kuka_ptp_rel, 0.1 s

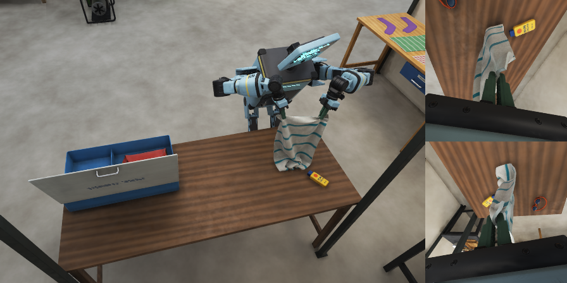R joints 152 50 -90 104 -66 86 -29, 484 -191 411, 28 30 -91, -96 7 -27, 6. L joints 142 29 -85 97 -71 82 -21, 498 48 370, 20 -31 -93, 98 -1 21, 5. Torso joints 399. Base. Camera 1482 -876 1488, -63 18 -75, 25 97 3

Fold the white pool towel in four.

R: PTP_REL {A1 -0.16, A2 -0.01, A3 1.63, A4 -0.77, A5 -0.20, A6 1.46, A7 -0.43}
R: GRIP(0.0)
L: PTP_REL {A1 1.33, A2 -0.92, A3 0.32, A4 -0.56, A5 0.22, A6 0.64, A7 1.40}
L: GRIP(2.8)
